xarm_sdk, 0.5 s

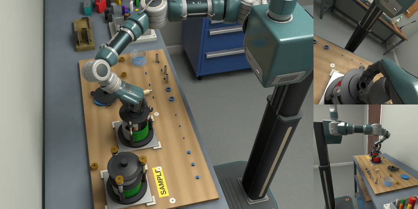R 521 -17 180, -3 -1 -100, -97 25 3, 20, tips 15 27 124, 25 62 126, 6 61 125, -10 43 56, -22 42 51. Base. Camera 627 813 1088, -15 -67 -73, -97 22 0
arm.set_servo_cartesian([520.9, -17.4, 179.7, 178.4, -1.2, -104.2])
arm.set_gripper_position(174)
arm.move_thumb(15.2, 27.1, 124.2)
arm.move_index(24.6, 62.2, 126.1)
arm.move_middle(6.2, 61.3, 125.1)
arm.move_ring(-10.3, 43.1, 56.0)
arm.move_little(-21.9, 41.7, 51.2)
base.move(0.0, 0.0, 0.0)

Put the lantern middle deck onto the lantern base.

arm.set_servo_cartesian([521.3, -17.0, 153.4, 178.4, -1.2, -104.2])
arm.set_gripper_position(44)
arm.move_thumb(17.4, 47.8, 117.3)
arm.move_index(21.9, 49.0, 121.8)
arm.move_middle(6.0, 52.5, 121.7)
arm.move_ring(-10.7, 42.7, 55.5)
arm.move_little(-21.2, 41.0, 51.7)
